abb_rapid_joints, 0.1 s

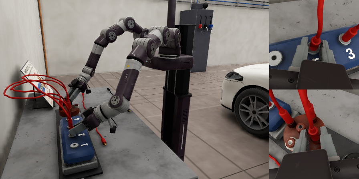R joints -15 61 44 48 -43 -34 22, 623 52 129, 62 57 -55, 67 -74 -1, 25. L joints 37 85 11 47 -91 -47 45, 634 416 116, 76 -35 -55, -43 -90 -2, 25. Torso joints 871. Base. Camera 686 1167 510, -37 -88 -29, -92 38 2
T_ROB_R: MoveAbsJ [-15.0,60.9,44.0,47.9,-43.2,-34.4,22.4], vmax, fine, tool0;
T_ROB_R: g_MoveTo 25.2;
T_ROB_L: MoveAbsJ [37.1,85.2,11.0,46.7,-90.9,-47.3,44.7], vmax, fine, tool0;
T_ROB_L: g_MoveTo 25.2;
Set_torso [871.1];
Set_base [0.0,0.0,0.0];

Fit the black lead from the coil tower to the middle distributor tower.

T_ROB_R: MoveAbsJ [-13.8,55.8,46.4,52.4,-45.1,-35.1,22.0], vmax, fine, tool0;
T_ROB_L: MoveAbsJ [38.5,80.8,12.8,50.9,-92.3,-47.8,43.3], vmax, fine, tool0;
Set_base [-0.1,0.0,0.0];
